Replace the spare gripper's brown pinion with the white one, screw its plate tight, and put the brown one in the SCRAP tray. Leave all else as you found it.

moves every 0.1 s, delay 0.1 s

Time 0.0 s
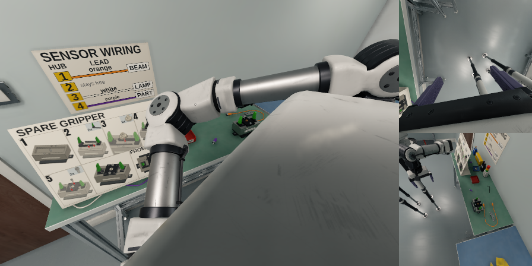C539 R567575304505600500573497431110e482549323

hold
B500499500
B499496498
B498492496
B496488494
B495484493
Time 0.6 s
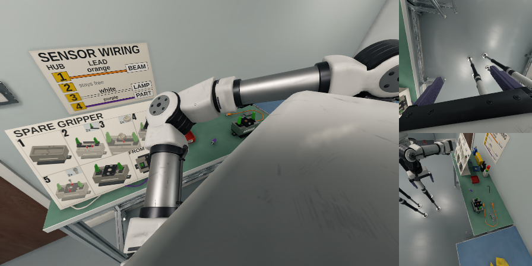C539 R567575304505600500573497431110e482549323

B494480492
B493477490
B492473488
B491470486
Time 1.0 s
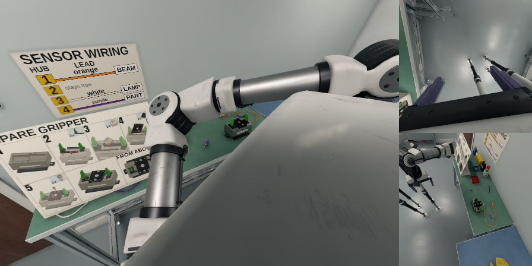C539 R567575304505600500573497431110e482549323

B490466485
B489464484
B488461483
B487459482
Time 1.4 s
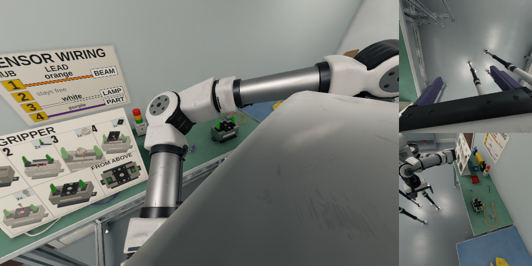C539 R567575304505600500573497431110e482549323

B486457481
B486455480
B486454479
B485453479
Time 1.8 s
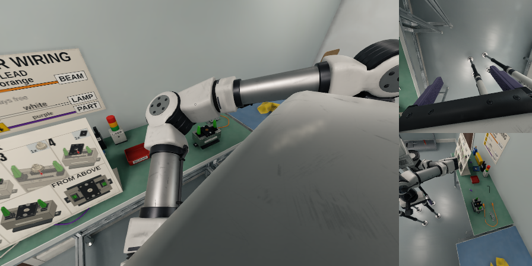C539 R567575304505600500573497431110e485549325

B485452478
B485452478
B485452478
B485452479
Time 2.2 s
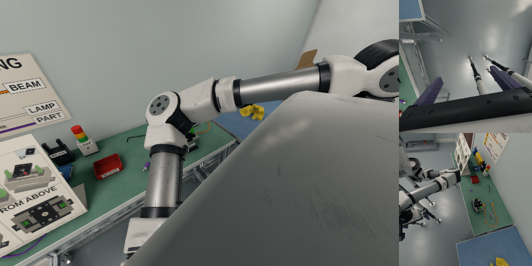C539 R567575304505600500573497431110e485549325

B485453479
B486454480
B486456480
B487457481
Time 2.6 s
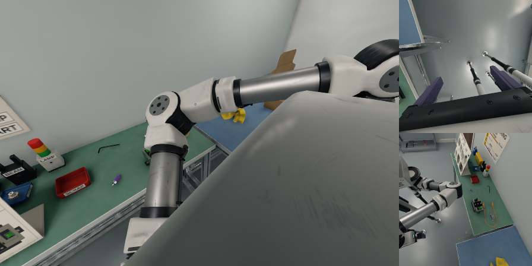C539 R567575304505600500573497431110e485549325

B487459482
B488461483
B489464484
B490467485
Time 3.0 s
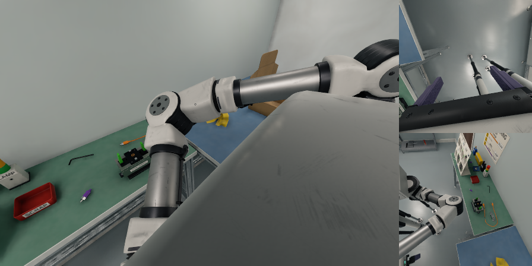C539 R567575304505600500573497431110e484549324

B491470486
B492474488
B493477490
B494481492
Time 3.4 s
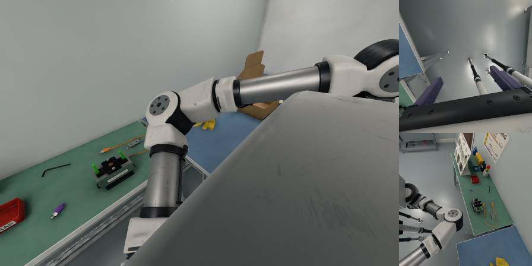C539 R567575304505600500573497431110e483549324

B495484493
B497488495
B498492496
hold
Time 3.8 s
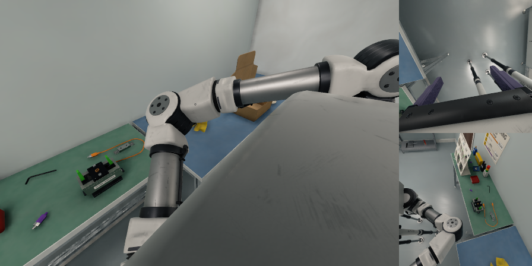C539 R567575304505600500573497431110e482549323

hold
hold
hold
hold
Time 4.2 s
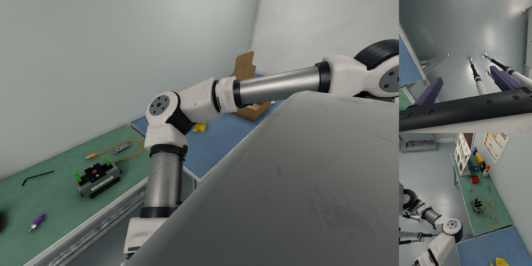C539 R567575304505600500573497431110e482549323

R489501502501503500460
R476502504503507501460e475495496
R461504507505512501460e458494493
R451505508507515502460e450498491
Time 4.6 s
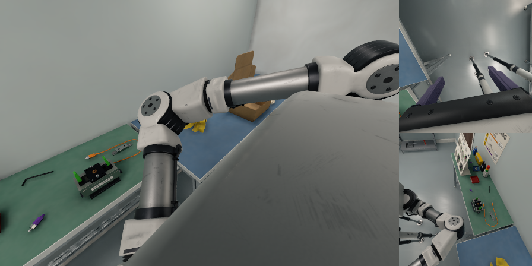C539 R559576306504600504566500425087e473548322

R444506509507517503460e442499486
R442506510507517503460e440501481
R442506510507518504460e439499475
R442506510507518505466e440500470
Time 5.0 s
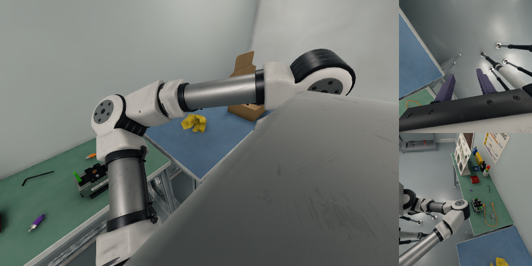C539 R536579309503599513547510412036e449549314

R441506510507517505500e440500463
R441506510507517505500e440500455
R441506510507517505500e443500448
R442506510506517506500e446504445
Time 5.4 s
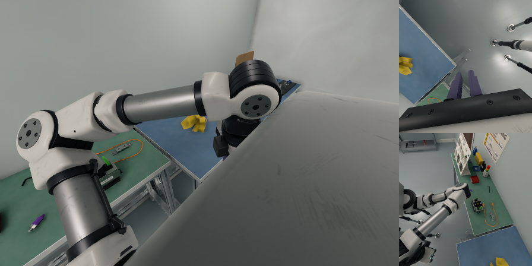C539 R513581313500597523523522405016e425549297

R442507509506517507500e452511445
R442507510507517507500e456512439
R442507510507517507500e461511433
R442507510506517508500e467512431
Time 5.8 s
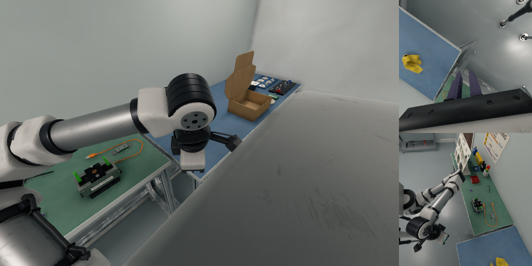C539 R489584317498595532498532405016e407554272

R443508509502517508500e475517440
R443509510498517509500e482515448
R442509510496516509500e488512455
R442510510495516509500e492512463
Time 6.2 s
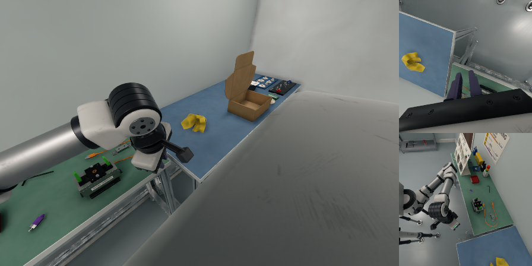C539 R466588320495594533473530409016e400560250

R442510510494517508500e495506464
R442510510494517508500e497506471
R442510510494517508500
R443510510494517508500
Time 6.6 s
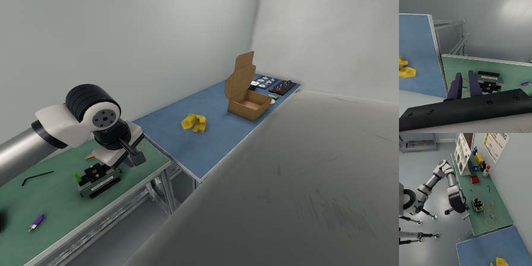C539 R445591323492596527453520414016e398562240

R443511511494517508500e501497485
R443511510494516508500e502492486
R444510510494516507500
R448510510494515506500
